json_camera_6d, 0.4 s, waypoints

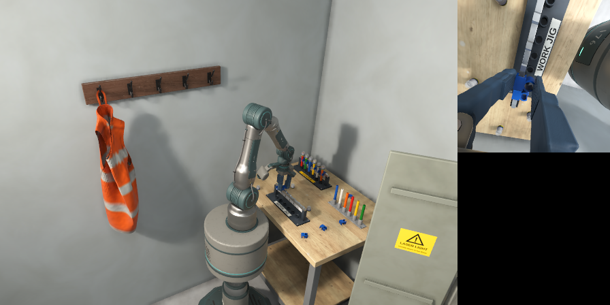R 304 209 1902, -3 88 48, -89 20 -41, 32. Base. Camera 1218, 0 -87 -49
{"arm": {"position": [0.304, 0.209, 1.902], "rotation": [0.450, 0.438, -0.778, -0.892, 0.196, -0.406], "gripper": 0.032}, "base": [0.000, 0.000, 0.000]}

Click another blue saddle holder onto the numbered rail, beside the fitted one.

{"arm": {"position": [0.304, 0.226, 1.912], "rotation": [0.450, 0.439, -0.777, -0.893, 0.201, -0.404], "gripper": 0.000}, "base": [0.000, 0.000, 0.000]}
